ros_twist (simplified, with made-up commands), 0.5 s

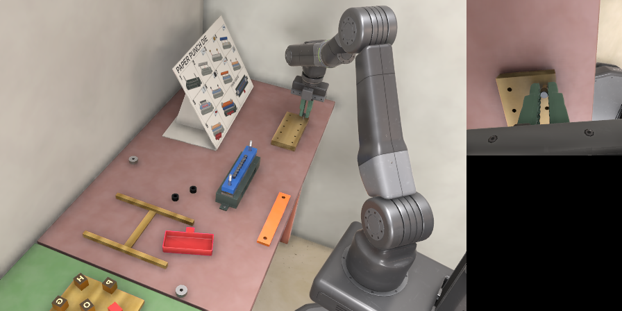R 485 -405 44, 0 0 -100, -97 -23 0, 9. Base. Camera 18 801 908, 40 -65 -65, -82 -57 7

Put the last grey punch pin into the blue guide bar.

twist: {linear: {x: 0.000, y: 0.000, z: 0.034}, angular: {x: 0.00, y: 0.00, z: 0.00}}
gripper: {position: 0.000}
cmd_vel: {linear: {x: 0.000, y: 0.000}, angular: {z: 0.000}}
